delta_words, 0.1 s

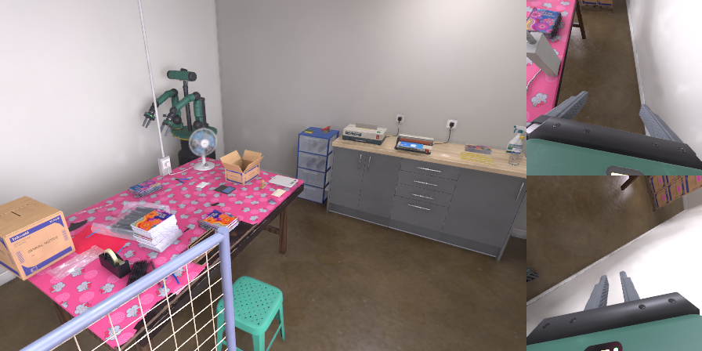R -1280 794 3041, -41 79 -46, -53 -61 -59, 26. L -1026 822 2839, -40 82 -42, -72 0 69, 110. Base. Camera 1865, 0 41 91, 100 0 0

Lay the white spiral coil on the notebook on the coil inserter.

R near 1 tipaway 0 L near 1 tipaway 0 B532501503
